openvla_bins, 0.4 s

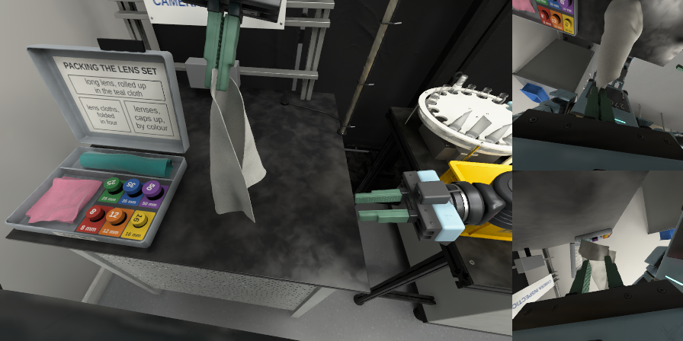R 196 66 387, -94 10 31, -13 76 -64, 26. L -45 -106 247, -19 92 33, 98 20 3, 2. Base. Head 8 50. Camera 467, 0 -64 -77

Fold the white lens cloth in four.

128 128 128 128 128 128 60 130 128 128 127 98 93 0 128 128 128 128 128
